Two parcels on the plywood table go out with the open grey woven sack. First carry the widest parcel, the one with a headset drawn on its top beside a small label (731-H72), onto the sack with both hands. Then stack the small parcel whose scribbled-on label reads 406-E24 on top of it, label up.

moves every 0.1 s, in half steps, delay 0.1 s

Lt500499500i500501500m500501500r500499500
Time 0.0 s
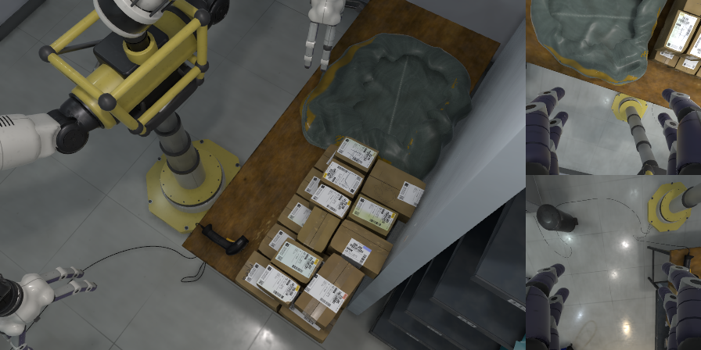C566 R331831290500600500565500576202t529383735i529616735m471616735r471384735e239753364 L536833527500600500472500404202t529617735i529383734m471383734r471617734e505754641

L500490500t500488500i500512500m500512500r500488500
L500478500t500488500i500512500m500512500r500488500
L500476500t500490500i500511500m500511500r500489500
L500486500t500494500i500511500m500511500r500489500
Lt500495500i500511500m500511500r500489500
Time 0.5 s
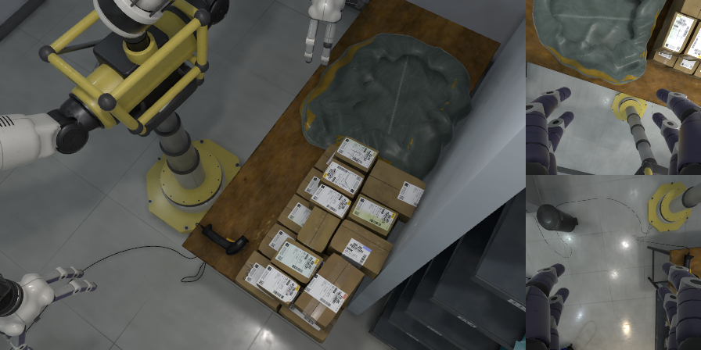C566 R331831290500600500565500576202t529383735i529616735m471616735r471384735e239753364 L536829527500600500472500404180t529603735i529397735m471397735r471603735e504753641

Lt500495500i500511500m500511500r500489500
Lt500493500i500511500m500511500r500489500
Lt500492500i500511500m500511500r500489500
Lt500492500i500511500m500511500r500489500
Lt500492500i500511500m500511500r500489500
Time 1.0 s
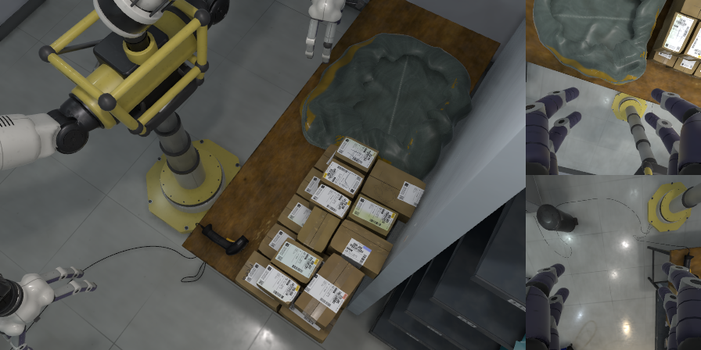C566 R331831290500600500565500576202t529383735i529616735m471616735r471384735e239753364 L536829527500600500472500404151t529592735i529416735m471416735r471584735e504753641

L501500502t500491500i500511500m500511500r500489500
L505498504498498501500t500491500i500512500m500512500r500488500
L511498504496494501500t500490500i500512500m500512500r500488500
L516498508496492501500t500490500i500512500m500512500r500488500
L517498510496492501500t500490500i500510500m500510500r500490500
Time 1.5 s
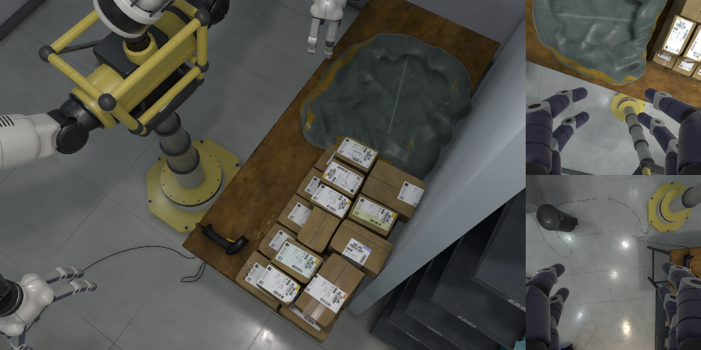C566 R331831290500600500565500576202t529383735i529616735m471616735r471384735e239753364 L537829528499600498474498403118t529577735i529434735m471434735r471566735e504754642

L521496512494492502500t500491500i500505500m500505500r500495500e496514518
L524496515492488503500t500489500i500503500m500503500r500497500e494516522
L528498517491486502500t500489500i500502500m500502500r500498500e495522524
L532498519491486502500t500496499i500509499m500509499r500491499e498528527
L534500519491486502500t500498500i500501500m500501500r500499500e498530527
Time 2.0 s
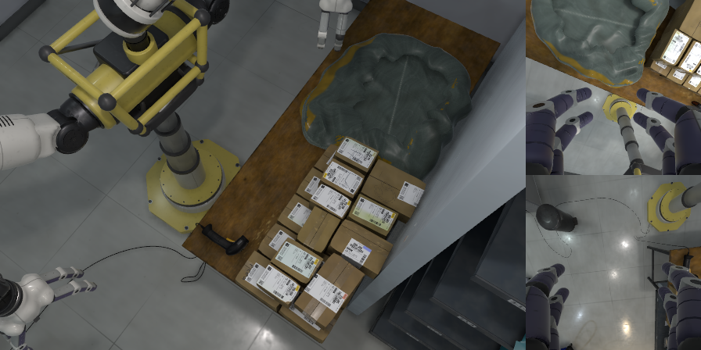C566 R331831290500600500565500576202t529383735i529616735m471616735r471384735e239754364 L543828531498600491484491402093t529560735i529442735m471442735r471558735e504759647

L537500523491484504500t500498500e499532528
L540502523489482506500e499534528
L542502526489480506500e498540531
L545506527488480504500e500544530
L545510527488480507500e500546530
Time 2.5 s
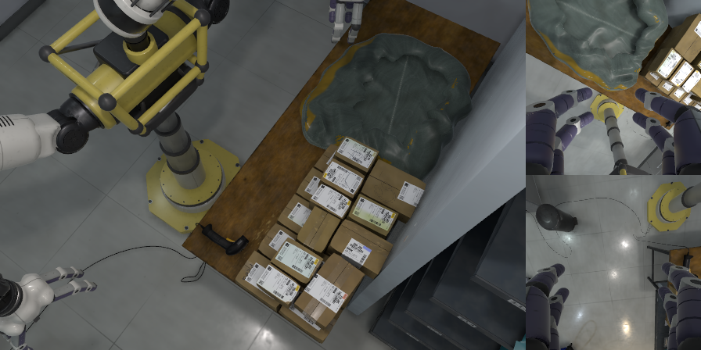C566 R331831290500600500565500576202t529383735i529616735m471616735r471384735e239754364 L553828537494598480500480402090t529558735i529443735m471443735r471557735e504769655

L548512527488478507500e501548529
L549516529488478507500e503552528
L550520527487478510500e505554524
L551526525487478510500e508558521
L554530522486478511500e510560517
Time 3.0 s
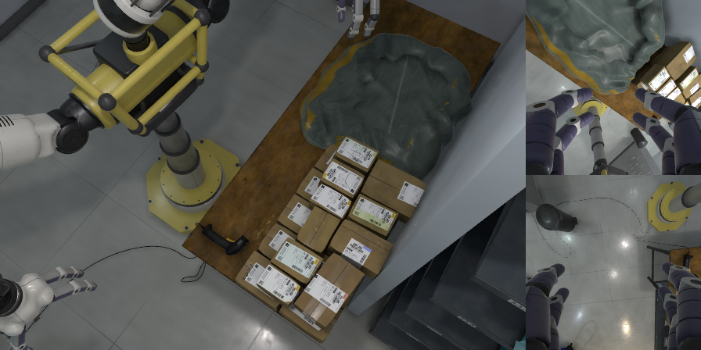C566 R331831290500600500565500576202t529383735i529616735m471616735r471384735e239754364 L566832543491594466521468408090t529558735i529443735m471443735r471557735e505783662

L553534521487478512500e512562516
L550538517487480512500e514560509
L550542510490480513500e516566508
L551546505490480513500e521568502
L550550500489480516500e523570498
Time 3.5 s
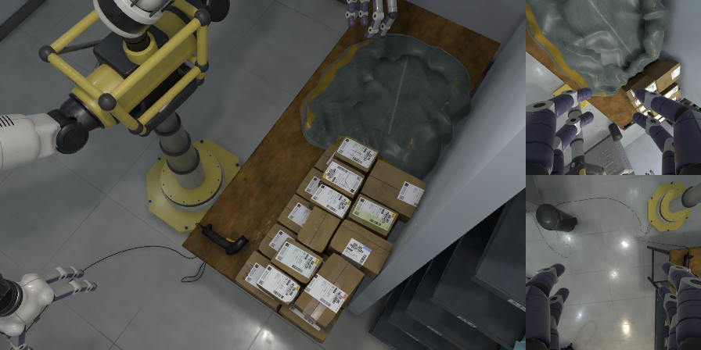C566 R331831290500600500565500576202t529383735i529616735m471616735r471384735e239754364 L579841546487587452542461418090t529558735i529443735m471443735r471558735e509801666

L549554496489482516500e527566490
L548558487490484517500e529568486
L544558479492484516500e533566481
L544560472492484516500e533564478
L542562466492486516500e532564473
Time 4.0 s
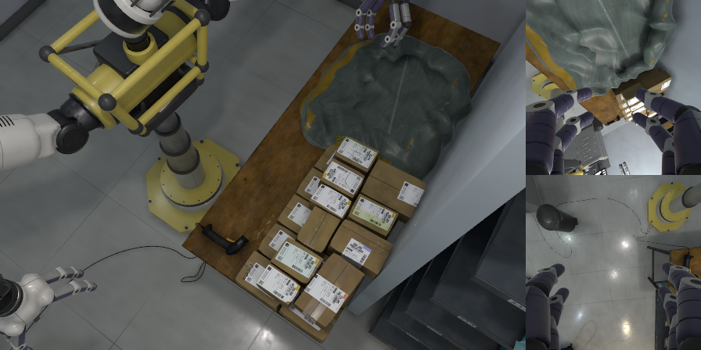C566 R331831290500600500565500576202t529383735i529616735m471616735r471384735e239753364 L591855543482579441560462430090t529558735i529443735m471443735r471558735e516819663

Re500500500 L539562459495486516500e535558467
L536560451495488516500e537552463
L536558438495488516500e541550455
L535564429498490517500e542548449
L531558432499490516500e541540447
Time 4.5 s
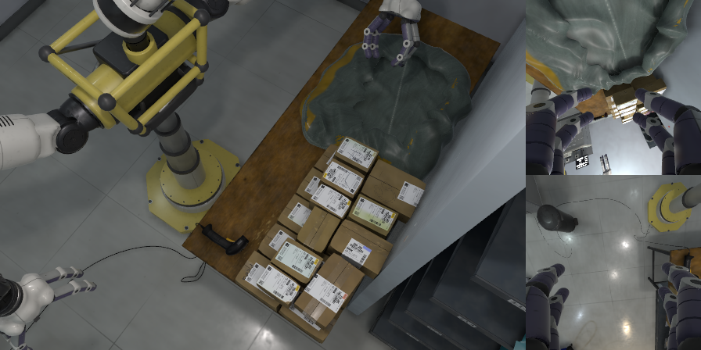C566 R331831290500600500565500576202t529383735i529616735m471616735r471384735e240753364 L600869530476572435573469439090t529558735i529443735m471443735r471558735e526835654

L524548432500492513500e538534447
L521546427501492512500e533524451
L520544423503492510500e533520448
L517540422503494510500e533520443
L514534422503494508500e533512443
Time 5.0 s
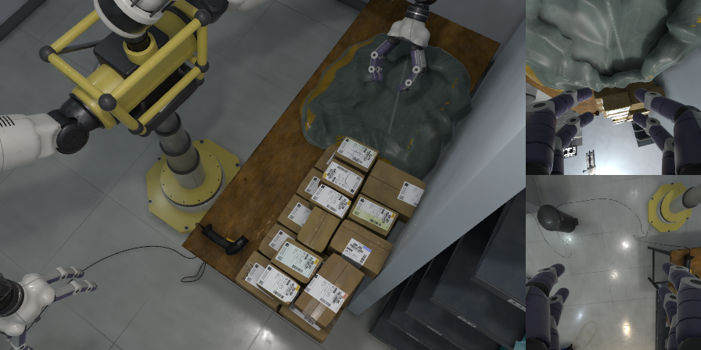C566 R331831290499600500565500576202t529383735i529616735m471616735r471384735e240753364 L606882512470569434579480443090t529558735i529443735m471442735r471558735e537844638

L513532420503494508500e533504443
L510528423505496506500e530504443
L508524424506496505500e529500441
L508520427508496504500e525494444
L509516428507496502500e524492445
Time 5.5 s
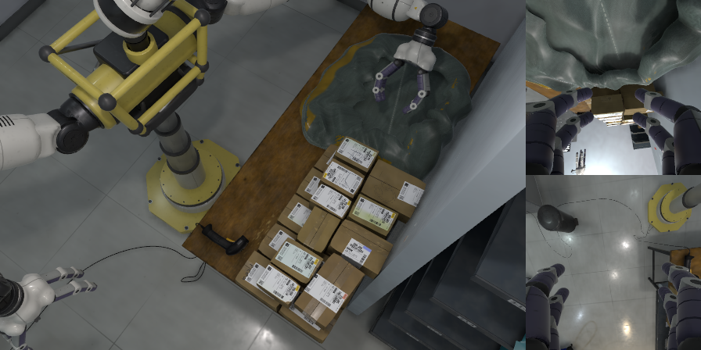C566 R331831290499600500565500576202t529383735i529616735m471616735r471384735e240753364 L608889492465569436582490444090t529558735i529443735m471442735r471558735e546847621

L507512432507496502500e522490446
L507510435507496502500e519488448
L506508441507496500500e519486451
L505506444509496498500e513482458
L505502446508496497500e513480460
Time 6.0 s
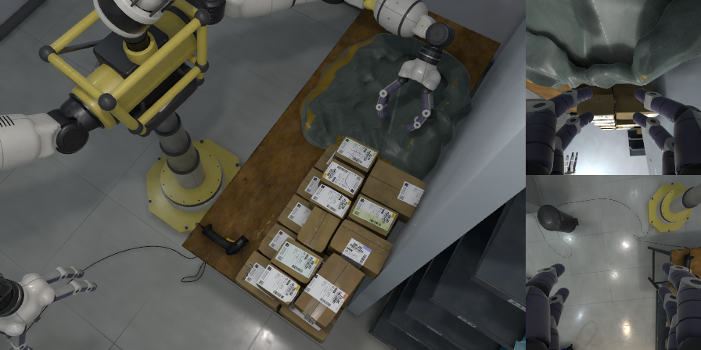C566 R331831290499600500565500576202t529383735i529616735m471616735r471384735e240753364 L610892475464572440584496445090t529558735i529443735m471442735r471558735e552844605

L503500450506496498500e515480459
L505500459506498498500e509480466
L506498461506498498500e508478467
L505494464506498498500
L503496468506496498500
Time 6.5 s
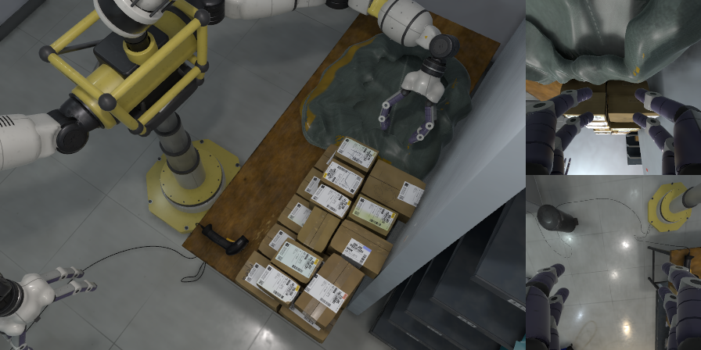C566 R331831290500600500565500576202t529383735i529616735m471616735r471384735e240753364 L611893464465575444584499447090t529558735i529443735m471442735r471558735e555839593

L504496472505496496500e506482478
L505496476505498496500
L504494482
L501498484503498498500
L502500489
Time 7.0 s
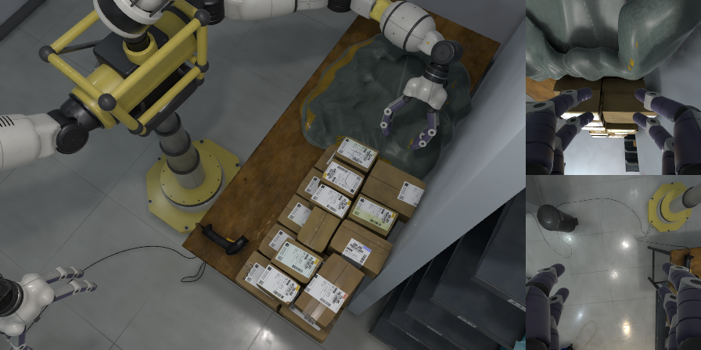C566 R331831290500600500565500576202t529383735i529616735m471616735r471384735e240753364 L612892458467578447585500448090t529558735i529443735m471442735r471558735e557836586

L501498492
L501498494
hold
hold
hold
hold
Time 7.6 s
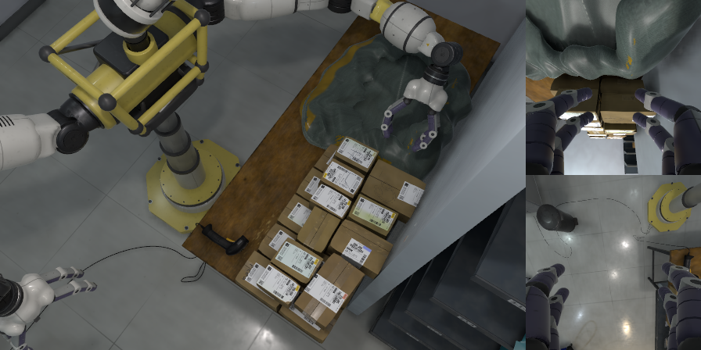C566 R331831290500600500565500576202t529383735i529616735m471616735r471384735e239754364 L612891456468579447586500448090t529558735i529443735m471442735r471558735e557835584

hold
R500502500
R502504499500502497500
R500506497
R500506497500502497500
R500506497500502497500e491516494
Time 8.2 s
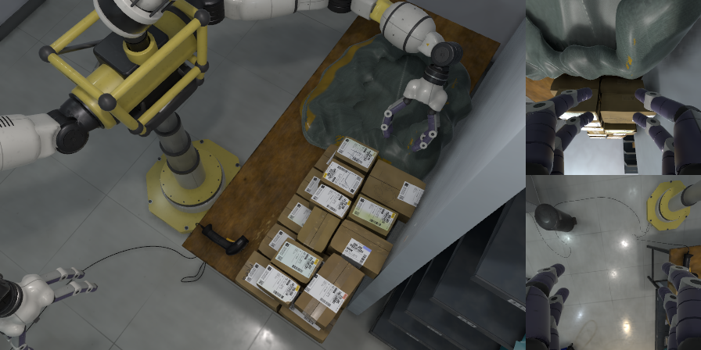C566 R331832289501600500566499575202t529383735i529616735m471616735r471384735e239754363 L612891456468579447586500449090t529558735i529443735m471442735r471558735e557835584

R502508496502504496500e488520491
R502512496501504494500e487522490
R504514495502506493500e488522491
R505514496502506493500e487526490
R505514496502506493500e486530488
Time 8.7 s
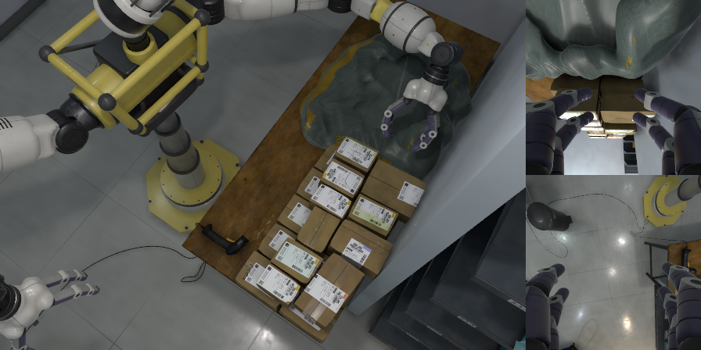C566 R332834288506600501569495572202t529383735i529616735m471616735r471384735e236759362 L612891456468579447586500448090t529558735i529443735m471442735r471558735e557835584

R505516494502506493500e484530489
R506516495502506493500e486532488
R508518494503506490500e485536486
R511520494503506490500e484540485
R511522494504508489500e485542484
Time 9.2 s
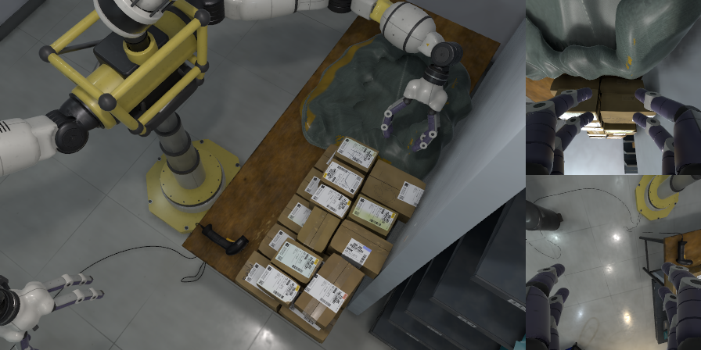C566 R334838287513599503572488568202t529383735i529616735m471616735r471384735e232767359 L613891456468579447586500449090t529558735i529443735m471442735r471558735e557835585

R515522494504508489500e487544482 L500500500
R518522494504508489500e488546481
R521524494504508489500e489550478
R524524495504508489500e490552480
R526524495506508488500e492554479
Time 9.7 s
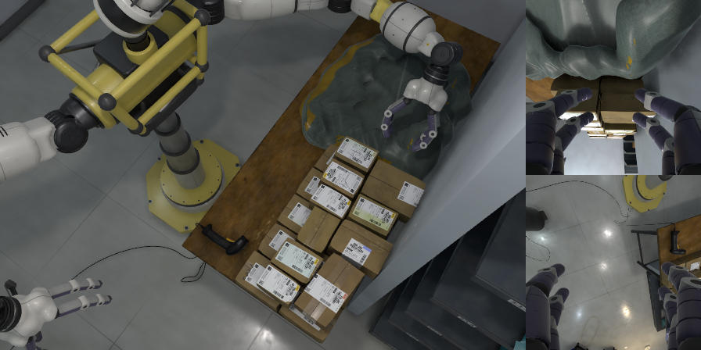C566 R339844286523597506576479562202t529383735i529616735m471616735r471384735e229779354 L612891456468579447586500449090t529558735i529443735m471442735r471558735e557835585

R530524497506508488500e493558478
R532524496506508488500e495558476
R536526498508508487500e498562474
R542524499508508487500e502562473
R547524500508506487500e507566470
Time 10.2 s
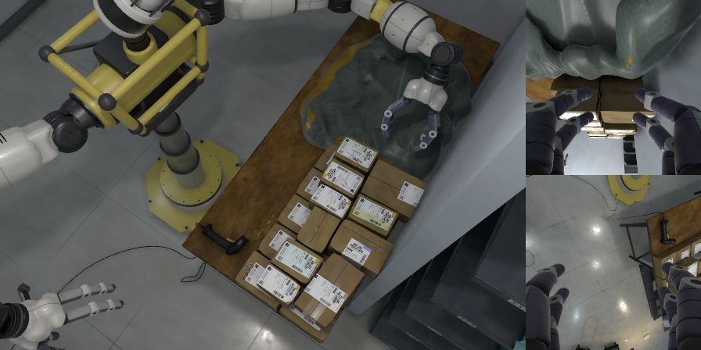C566 R348850285534594510577467554202t529383735i529616735m471616735r471384735e228793348 L612891456468579447586500448090t529558735i529443735m471442735r471558735e557835585

R551524502508506487500e510566470
R552522503509506486500e513564470
R556520505509508486500e517566470
R562516506510506487500e523558470 L500500500
R567514510510506487500e526560471 Le498498501
